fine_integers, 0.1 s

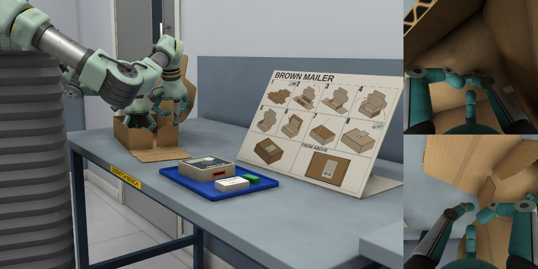R 536 -58 900, 13 25 -96, -6 97 24, 9, tips 0 0 146, 17 9 108, -16 10 108. L 458 187 803, 1 -8 -100, -3 100 -8, 19, tips 0 -15 135, 17 -9 108, -17 -10 109. Base. Camera 187 -1342 1125, 32 93 -20, 95 -32 0
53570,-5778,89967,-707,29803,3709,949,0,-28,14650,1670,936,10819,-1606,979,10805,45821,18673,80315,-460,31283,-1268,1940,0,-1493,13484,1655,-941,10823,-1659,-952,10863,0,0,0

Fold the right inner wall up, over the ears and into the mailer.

50644,-6854,90229,-987,29798,3541,965,0,-6,14637,1616,973,10893,-1705,979,10806,45523,18442,78989,-467,31412,-1094,470,0,607,14984,1625,-979,10778,-1672,-953,10855,-2,-1,2
